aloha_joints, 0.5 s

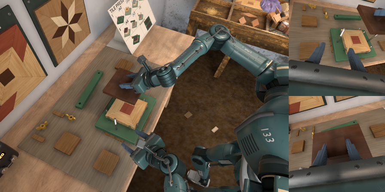R joints 99 20 -99 92 43 -71 -96, 632 -42 217, 82 0 -57, 0 -100 1, 45. L joints 106 64 -113 132 35 -47 -102, 496 173 186, 78 -31 -55, -32 -95 8, 60. Torso joints 428. Base. Camera 381 409 848, 19 -54 -82, -91 -41 6
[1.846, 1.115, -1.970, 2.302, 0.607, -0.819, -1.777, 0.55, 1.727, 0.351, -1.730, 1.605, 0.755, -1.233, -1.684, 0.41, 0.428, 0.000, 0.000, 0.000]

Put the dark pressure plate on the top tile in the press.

[1.910, 1.143, -2.001, 2.292, 0.711, -0.794, -1.951, 0.55, 1.609, 0.238, -1.793, 1.598, 0.613, -1.277, -1.520, 0.32, 0.428, 0.000, 0.000, 0.000]
